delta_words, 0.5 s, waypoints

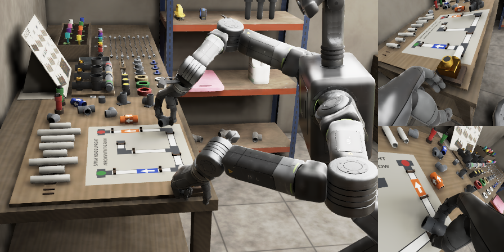R -62 647 1619, -1 100 0, -66 -1 75, 37, tips 15 19 124, 23 68 125, 7 74 126, -10 42 58, -22 41 52. L 35 685 1172, 20 94 28, 81 0 -59, 42, tips 15 -18 124, 23 -75 125, 6 -75 125, -10 -40 66, -21 -39 60. Base. Camera 1571, 1 38 92, 100 -2 0

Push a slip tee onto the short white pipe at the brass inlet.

R right 17 down 1 near 98 ccw 23 close 16t500519496i500494499m499486496r500501499l500501499 L right 0 open 1t500500500i500499500m500500500r500500500l501501500 B500500500
